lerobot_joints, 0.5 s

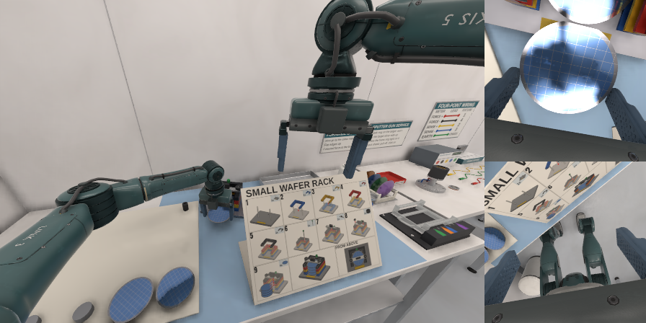R joints 133 20 -102 86 -50 97 -116, 412 -56 377, 0 0 -100, 0 -100 0, 110. L joints 79 35 -86 75 79 -81 42, 572 216 50, 9 1 -100, 4 -100 0, 98. Torso joints 410. Base. Camera 119 20 520, 88 19 -44, 21 -98 0
{"right_j1.pos": 133.4, "right_j2.pos": 19.9, "right_j3.pos": -102.4, "right_j4.pos": 86.1, "right_j5.pos": -49.9, "right_j6.pos": 96.6, "right_j7.pos": -115.9, "right_grip.pos": 100, "left_j1.pos": 79.1, "left_j2.pos": 34.9, "left_j3.pos": -86.5, "left_j4.pos": 74.5, "left_j5.pos": 78.6, "left_j6.pos": -81.4, "left_j7.pos": 42.4, "left_grip.pos": 89, "t1.pos": 410.1, "forward.pos": 0.0, "left.pos": 0.0, "turn_left.pos": 0.0}

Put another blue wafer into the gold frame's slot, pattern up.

{"right_j1.pos": 133.4, "right_j2.pos": 19.9, "right_j3.pos": -102.4, "right_j4.pos": 86.1, "right_j5.pos": -49.9, "right_j6.pos": 96.6, "right_j7.pos": -115.9, "right_grip.pos": 100, "left_j1.pos": 80.0, "left_j2.pos": 26.4, "left_j3.pos": -86.9, "left_j4.pos": 56.3, "left_j5.pos": 80.5, "left_j6.pos": -79.7, "left_j7.pos": 32.8, "left_grip.pos": 87, "t1.pos": 410.2, "forward.pos": 0.0, "left.pos": 0.0, "turn_left.pos": 0.0}
